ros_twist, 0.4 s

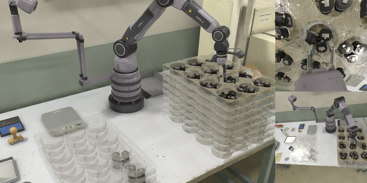R 474 222 1074, 15 9 -99, 51 -86 0, 39. Camera 1274 -704 1621, -76 46 -46, 52 85 0

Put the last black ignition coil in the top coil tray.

twist: {linear: {x: -0.001, y: -0.001, z: 0.054}, angular: {x: 0.00, y: 0.00, z: 0.00}}
gripper: {position: 0.039}
